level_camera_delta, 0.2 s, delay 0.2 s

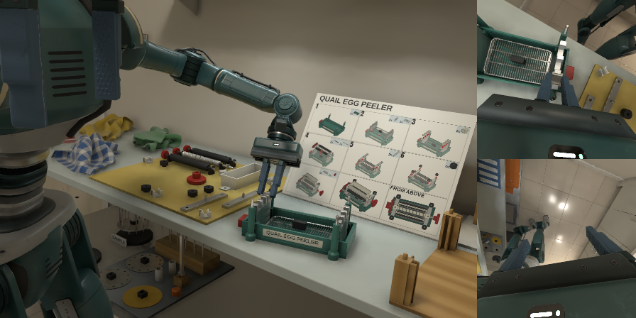R -123 61 358, 0 100 0, -16 0 -99, 110. L 81 374 1010, -22 83 -51, -92 0 40, 19. Base. Camera 1304, 1 28 96, 100 -4 0

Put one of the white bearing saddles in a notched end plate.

R500500500 L500502500500500500513 B500500500
